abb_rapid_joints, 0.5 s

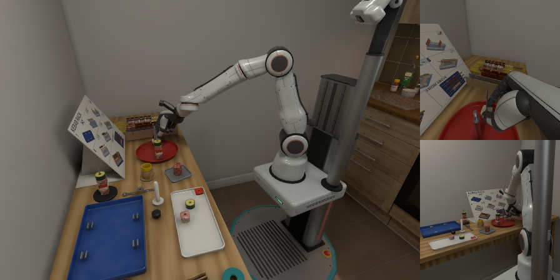R joints 35 12 112 -64 24 113, 596 -413 915, 53 -3 -85, -7 -100 -1, 3, tips 21 49 176, 22 84 178, 9 61 101, -14 57 93, -31 55 84. Torso joints 397. Base. Camera 768 667 1481, -36 -80 -48, -91 40 0
MoveAbsJ [34.6,12.3,111.6,-63.5,24.3,112.7], vmax, fine, tool0;
g_MoveTo 2.9;
Set_thumb [21.3,48.5,176.4];
Set_index [22.2,84.4,177.9];
Set_middle [9.3,61.0,100.7];
Set_ring [-14.1,56.9,93.2];
Set_little [-30.5,55.3,84.2];
Set_torso [396.9];
Set_base [0.0,0.0,0.0];

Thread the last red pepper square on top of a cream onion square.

MoveAbsJ [34.9,11.9,111.6,-62.4,24.3,111.3], vmax, fine, tool0;
g_MoveTo 4.0;
Set_thumb [21.6,48.9,176.6];
Set_index [22.0,84.8,177.8];
Set_middle [8.8,61.4,104.9];
Set_ring [-14.2,57.0,93.3];
Set_little [-30.3,55.3,85.2];
Set_base [0.0,0.1,0.0];
